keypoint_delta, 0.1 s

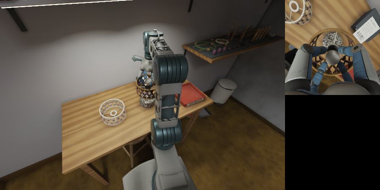R 39 474 614, -1 100 1, 90 0 44, 52, tips 0 -35 158, 36 0 158, 0 36 157, -35 0 157. Base. Head -18 45. Camera 698, 0 71 71, 100 0 0

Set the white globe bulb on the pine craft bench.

R500500500505500502496500498t500502500i498500500m500498500r502500500
